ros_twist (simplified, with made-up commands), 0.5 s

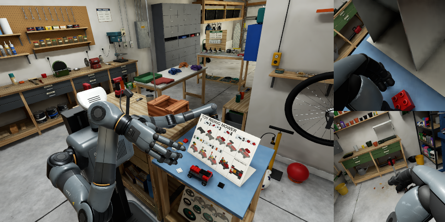R 537 13 1358, 33 75 -57, 91 -41 -1, 96, tips 17 -13 122, 29 106 123, 6 107 125, -18 107 121. L 348 743 867, -1 0 -100, -90 44 1, 43, tips 17 -18 124, 26 -76 125, 6 -77 124, -13 -40 66. Base. Camera 832 -306 1687, -61 65 -46, 75 66 -7

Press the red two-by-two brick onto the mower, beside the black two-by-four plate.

right_twist: {linear: {x: 0.000, y: 0.000, z: 0.000}, angular: {x: 0.00, y: 0.00, z: 0.00}}
right_gripper: {position: 0.096}
right_thumb: {thumb_x: 0.000, thumb_y: 0.000, thumb_z: 0.000}
right_index: {index_x: 0.000, index_y: 0.000, index_z: 0.000}
right_middle: {middle_x: 0.000, middle_y: 0.000, middle_z: 0.000}
right_ring: {ring_x: 0.000, ring_y: 0.000, ring_z: 0.000}
left_twist: {linear: {x: -0.004, y: -0.007, z: -0.050}, angular: {x: 0.00, y: 0.00, z: 0.00}}
left_gripper: {position: 0.046}
left_thumb: {thumb_x: -0.001, thumb_y: 0.005, thumb_z: 0.000}
left_index: {index_x: 0.000, index_y: -0.004, index_z: 0.000}
left_middle: {middle_x: 0.000, middle_y: -0.002, middle_z: 0.000}
left_ring: {ring_x: 0.000, ring_y: 0.000, ring_z: 0.000}
cmd_vel: {linear: {x: 0.000, y: 0.000}, angular: {z: 0.000}}
